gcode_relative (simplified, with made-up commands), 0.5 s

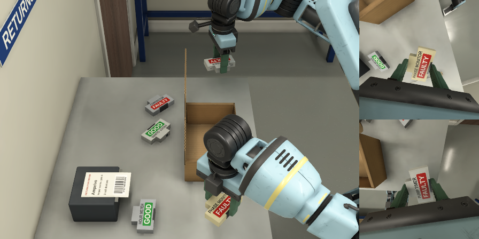R 554 -262 123, 0 1 -100, 27 -96 -1, 55. L 581 263 126, 0 0 -100, -77 64 0, 55. Base. Camera 660 844 935, 1 -72 -69, -100 -1 -1

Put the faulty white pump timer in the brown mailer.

T1 G91 G1 X3.7 Y24.0 Z1.9 A-0.1 B0.0 C-1.5 S50.0
T2 G91 G1 X0.0 Y0.0 Z0.0 A0.0 B0.0 C0.0 S50.0
